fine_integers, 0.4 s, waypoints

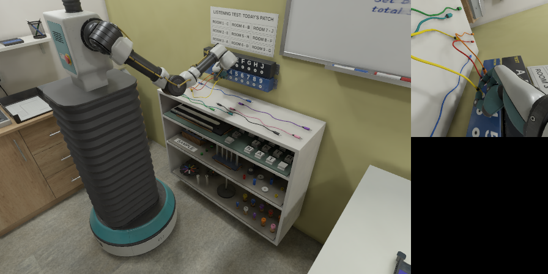R 627 -249 961, 59 9 -80, 0 99 11, 1, tips 17 34 107, 18 56 108, 7 45 62, -10 44 55, -23 42 51. Base. Camera -459 -1155 1549, 58 57 -58, 68 -73 -3
62691,-24930,96113,413,25105,1364,147,1702,3427,10685,1847,5648,10827,658,4500,6223,-1005,4351,5529,-2254,4247,5087,0,0,0

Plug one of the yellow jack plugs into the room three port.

63199,-24959,96130,440,25096,1354,0,2087,5826,8991,2396,3494,9115,658,4503,6285,-1012,4358,5495,-2189,4267,5029,7,-7,0
